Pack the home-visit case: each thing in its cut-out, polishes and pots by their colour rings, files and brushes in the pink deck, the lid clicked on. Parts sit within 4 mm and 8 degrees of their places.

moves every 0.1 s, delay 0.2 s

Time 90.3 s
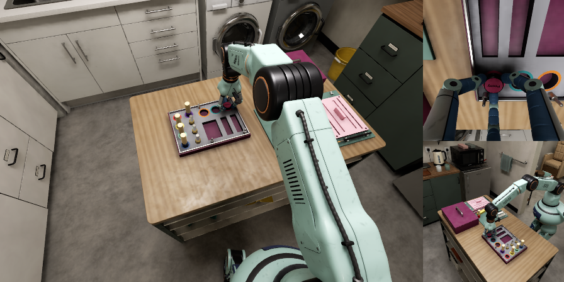C558 R522664401500600500402500520031t500477646i521512646m480512646e540567323 E507559

Rt500497500i503501500m497502500
hold
hold
R500499500t500499500
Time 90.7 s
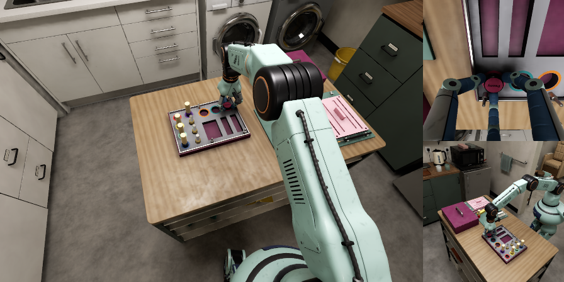C558 R522664401500600500402500520035t500475647i523512647m478513647e540567323 E507559

R500492500t500499500i500501500
R502484499t500499500
R509477497t500499500
R518475495m499500500
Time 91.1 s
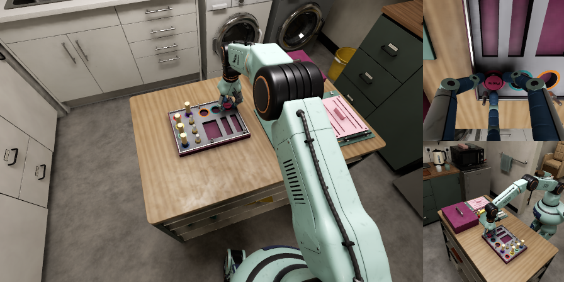C558 R522661401500600500402500520038t500473646i524513647m477514646e540565322 E507559

R532483490500499500500
R544493486499497500500
R550497484499497500500
R550499484500497499500
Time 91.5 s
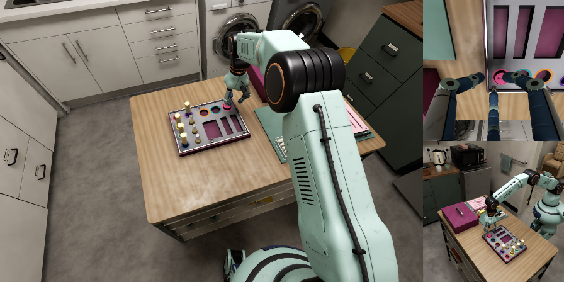C558 R533653397499600501402499519039t500473646i524514647m476514646e547554319 E507559

R550499484500496499500
R550500484499495500500
R550500484499495500500
R550501484500495499500
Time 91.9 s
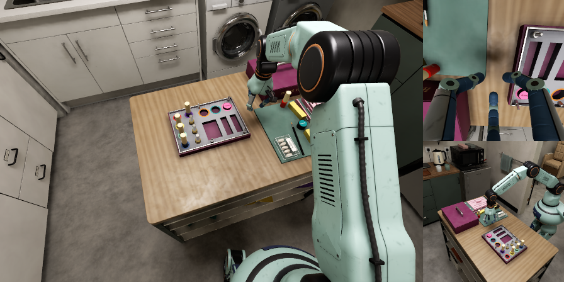C558 R555653390500600500401500513039t500473646i524514647m476514646e558546315 E507559

R550501484500496499500
R549501484500496499500
R548501484500496500500
R547501485500497500500
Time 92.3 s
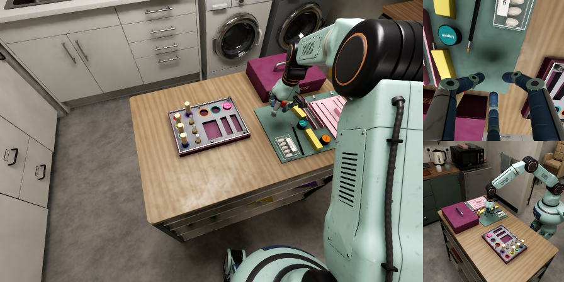C558 R574653384500600500400500507039t500473646i524514647m476514646e566543313 E507559

R540501487499498499500
R530500491
R519500494
R510501497
